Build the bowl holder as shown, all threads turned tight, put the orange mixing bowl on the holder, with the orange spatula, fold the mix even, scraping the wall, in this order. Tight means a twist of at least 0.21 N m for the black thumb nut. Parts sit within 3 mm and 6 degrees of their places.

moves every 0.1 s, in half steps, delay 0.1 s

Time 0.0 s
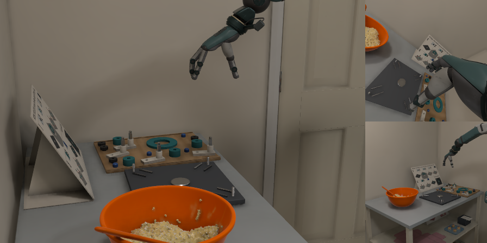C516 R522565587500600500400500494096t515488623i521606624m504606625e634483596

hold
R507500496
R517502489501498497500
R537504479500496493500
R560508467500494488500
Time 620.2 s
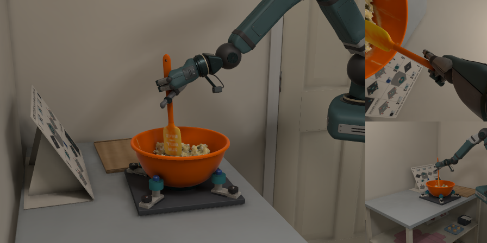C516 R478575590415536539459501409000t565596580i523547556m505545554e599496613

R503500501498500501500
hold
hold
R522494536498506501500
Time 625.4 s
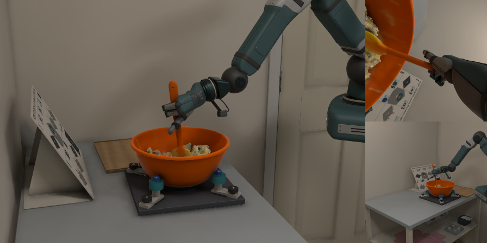C516 R482589574411534530468499405000t564596580i522545556m505545554e593502606

hold
hold
hold
hold
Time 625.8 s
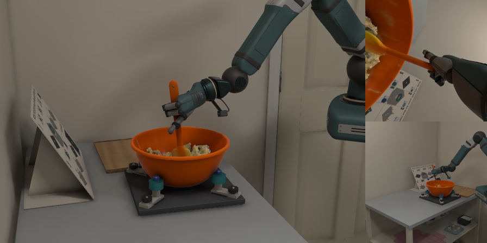C516 R482589573411533530468499405000t564596580i522545556m505545554e593502606

R498500501
hold
hold
hold
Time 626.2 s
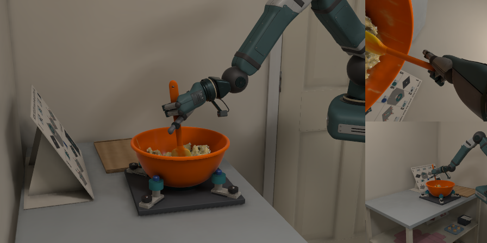C516 R482589573411533530468499405000t564596580i522545556m505545554e592502606

hold
hold
hold
hold
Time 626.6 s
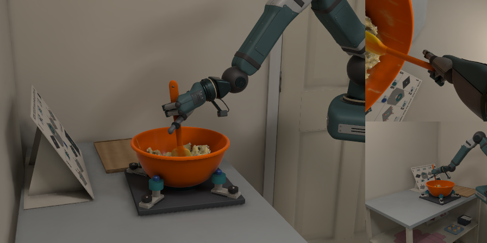C516 R482589573411533530468499405000t564596580i522545556m505545554e592502606

R468502513498504501500
R442504532498508501500
R462510559498512501500
R503512581498514501500
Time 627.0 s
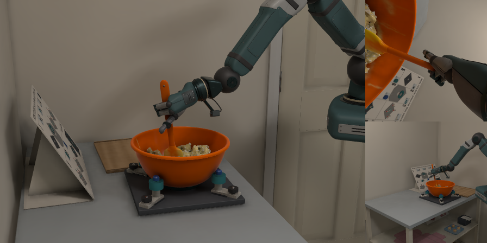C516 R475589578412534533465499407000t564596580i522546556m505545554e589504607

R529510592499514503500
R533506595499514503500
R528502598501516502500
R527494599503516501500
